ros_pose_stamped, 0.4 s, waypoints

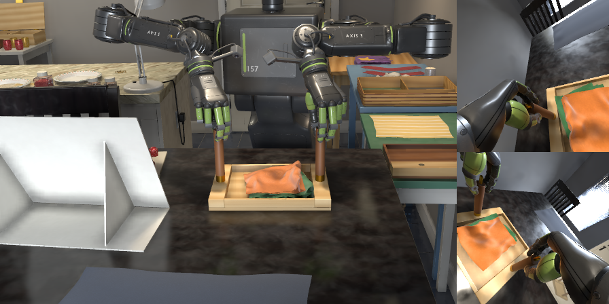R 499 -38 1060, 0 1 -100, 82 57 1, 20, tips 15 29 124, 24 63 126, 6 64 126, -10 40 66, -21 39 60. L 459 194 1056, 1 0 -100, -83 -56 -1, 19, tips 15 -30 125, 24 -64 126, 6 -64 126, -10 -40 66, -21 -39 60. Base. Camera 1694 336 1482, -90 -26 -35, -27 96 -4
right_pose: {position: {x: 0.4993, y: -0.0375, z: 1.0603}, orientation: {x: -0.466, y: -0.885, z: -0.004, w: 0.001}}
right_gripper: {position: 0.0196}
right_thumb: {thumb_x: 0.0149, thumb_y: 0.0289, thumb_z: 0.1243}
right_index: {index_x: 0.0238, index_y: 0.0630, index_z: 0.1258}
right_middle: {middle_x: 0.0065, middle_y: 0.0641, middle_z: 0.1256}
right_ring: {ring_x: -0.0097, ring_y: 0.0402, ring_z: 0.0659}
right_little: {little_x: -0.0213, little_y: 0.0393, little_z: 0.0596}
left_pose: {position: {x: 0.4589, y: 0.1935, z: 1.0563}, orientation: {x: -0.883, y: 0.470, z: -0.002, w: 0.004}}
left_gripper: {position: 0.0189}
left_thumb: {thumb_x: 0.0152, thumb_y: -0.0301, thumb_z: 0.1249}
left_index: {index_x: 0.0237, index_y: -0.0638, index_z: 0.1262}
left_middle: {middle_x: 0.0059, middle_y: -0.0641, middle_z: 0.1259}
left_ring: {ring_x: -0.0100, ring_y: -0.0403, ring_z: 0.0660}
left_little: {little_x: -0.0212, little_y: -0.0388, little_z: 0.0596}
base: {forward: 0.0000, left: 0.0000, turn_left: 0.000}

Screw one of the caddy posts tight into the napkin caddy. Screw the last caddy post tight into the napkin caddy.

right_pose: {position: {x: 0.4971, y: -0.0375, z: 1.0611}, orientation: {x: -0.466, y: -0.885, z: -0.004, w: 0.002}}
right_gripper: {position: 0.0004}
right_thumb: {thumb_x: 0.0160, thumb_y: 0.0420, thumb_z: 0.1207}
right_index: {index_x: 0.0222, index_y: 0.0531, index_z: 0.1233}
right_middle: {middle_x: 0.0056, middle_y: 0.0555, middle_z: 0.1227}
right_ring: {ring_x: -0.0098, ring_y: 0.0407, ring_z: 0.0655}
right_little: {little_x: -0.0214, little_y: 0.0397, little_z: 0.0594}
left_pose: {position: {x: 0.4587, y: 0.1931, z: 1.0565}, orientation: {x: -0.883, y: 0.470, z: -0.002, w: 0.004}}
left_gripper: {position: 0.0000}
left_thumb: {thumb_x: 0.0182, thumb_y: -0.0597, thumb_z: 0.1124}
left_index: {index_x: 0.0218, index_y: -0.0490, index_z: 0.1200}
left_middle: {middle_x: 0.0060, middle_y: -0.0509, middle_z: 0.1190}
left_ring: {ring_x: -0.0100, ring_y: -0.0403, ring_z: 0.0630}
left_little: {little_x: -0.0202, little_y: -0.0388, little_z: 0.0564}
base: {forward: 0.0006, left: 0.0000, turn_left: 0.000}
